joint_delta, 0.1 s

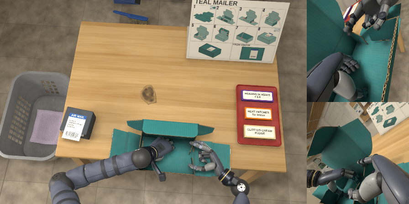R joints -18 13 6 110 100 -51 -3, 412 -120 820, 5 99 -10, 99 -4 10, 76, tips 17 14 124, 24 105 125, 6 106 126, -10 40 66, -22 39 59. L joints 40 29 -67 115 30 -68 27, 434 -5 758, 3 1 -100, -68 73 -1, 55, tips 15 -11 124, 21 -82 125, 4 -82 125, -12 -82 121, -27 -84 109. Torso joints 627. Base. Camera 95 11 2124, 39 3 -92, 5 -100 -1

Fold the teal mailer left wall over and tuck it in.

R502495501485506495481505t484495498i500501500m499500500r500500500l500501500 L489503496489490521498485t504493500i500501500m500500500r500500500l500500500 T498
